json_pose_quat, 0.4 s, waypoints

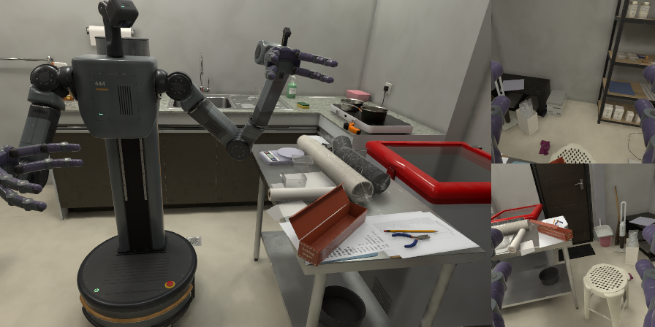R 673 -16 289, 12 99 -7, 98 -13 -12, 151, tips 22 -87 176, 22 87 176, -22 87 176, -22 -87 176. L 525 580 516, 99 15 -7, 15 -99 4, 151, tips 22 88 176, 22 -88 176, -22 -88 176, -22 88 176. Camera 1365 288 613, -90 16 -40, 16 99 5
{"right": {"position": [0.673, -0.016, 0.289], "rotation": [0.483, -0.577, -0.450, -0.481], "gripper": 0.151, "thumb": [0.022, -0.087, 0.176], "index": [0.022, 0.087, 0.176], "middle": [-0.022, 0.087, 0.176], "ring": [-0.022, -0.087, 0.176]}, "left": {"position": [0.525, 0.580, 0.516], "rotation": [0.035, -0.728, -0.071, -0.681], "gripper": 0.151, "thumb": [0.022, 0.088, 0.176], "index": [0.022, -0.088, 0.176], "middle": [-0.022, -0.088, 0.176], "ring": [-0.022, 0.088, 0.176]}}

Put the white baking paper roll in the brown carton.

{"left": {"position": [0.526, 0.583, 0.511], "rotation": [0.039, -0.730, -0.085, -0.676], "gripper": 0.135, "thumb": [0.022, 0.075, 0.176], "index": [0.022, -0.075, 0.176], "middle": [-0.022, -0.075, 0.176], "ring": [-0.022, 0.075, 0.176]}}
